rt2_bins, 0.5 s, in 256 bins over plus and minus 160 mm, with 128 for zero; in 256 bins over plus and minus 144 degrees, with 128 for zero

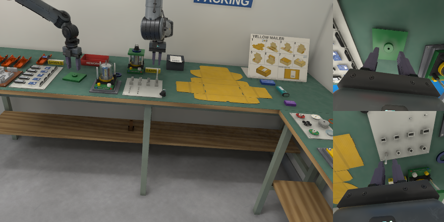R 256 -273 935, 0 0 -100, -1 100 0, 22. L 243 211 870, 0 0 -100, -26 -97 0, 50. Base. Camera -1240 -282 1501, 86 -5 -51, 0 -100 9

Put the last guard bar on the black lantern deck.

0 129 122 127 128 128 128 194 128 128 128 128 128 128 120 128 128 128
